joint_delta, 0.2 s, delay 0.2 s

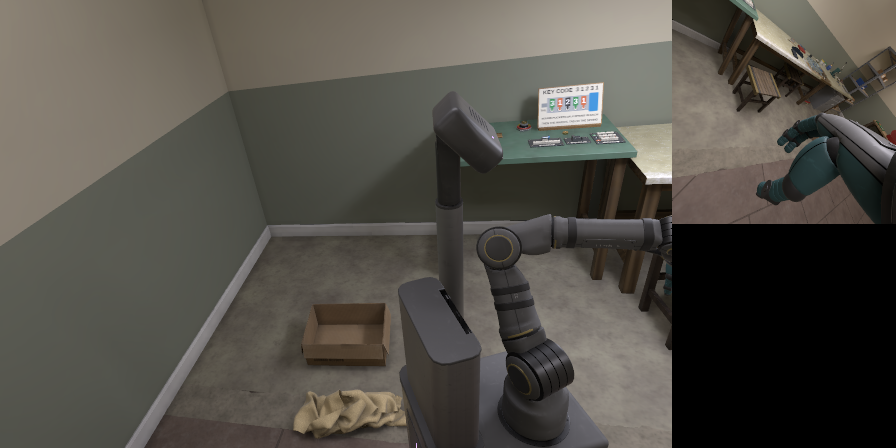R joints 77 -42 53 116 62 69 -55, 422 68 230, 0 1 -100, 94 34 0, 49, tips 12 8 105, 20 70 105, 6 70 105. Torso joints 448. Base. Camera -347 -530 948, 7 85 -52, 97 -18 -16

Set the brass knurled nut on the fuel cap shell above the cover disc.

R500500501500500500500501t500500500i500500500m500501500 B620518626
